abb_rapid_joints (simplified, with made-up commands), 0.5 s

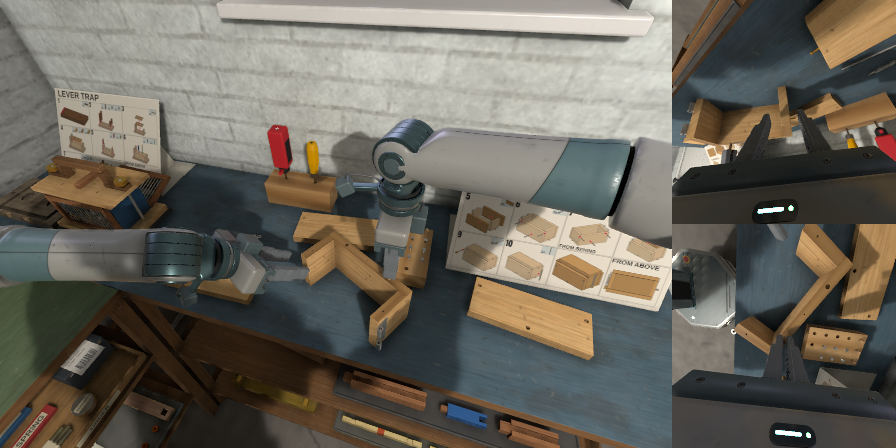R joints 100 17 -103 91 99 -79 -18, 622 -25 127, 0 0 -100, 100 0 0, 6. L joints 71 56 -85 131 -140 59 55, 604 171 97, 61 -36 -71, 51 86 0, 50. Torso joints 712. Base. Camera 226 -60 636, 67 24 -70, 30 -95 -4
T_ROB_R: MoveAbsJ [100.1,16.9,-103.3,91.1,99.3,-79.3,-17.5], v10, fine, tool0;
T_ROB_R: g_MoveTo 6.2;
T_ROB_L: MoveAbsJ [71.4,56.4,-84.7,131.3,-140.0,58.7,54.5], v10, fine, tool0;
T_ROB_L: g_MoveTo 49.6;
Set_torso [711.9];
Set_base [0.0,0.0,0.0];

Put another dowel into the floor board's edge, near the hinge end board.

T_ROB_R: MoveAbsJ [98.6,16.8,-103.9,90.9,97.8,-78.2,-17.5], v30, fine, tool0;
T_ROB_R: g_MoveTo 0.0;
T_ROB_L: MoveAbsJ [71.4,56.4,-84.7,131.1,-139.8,58.6,54.4], v10, fine, tool0;
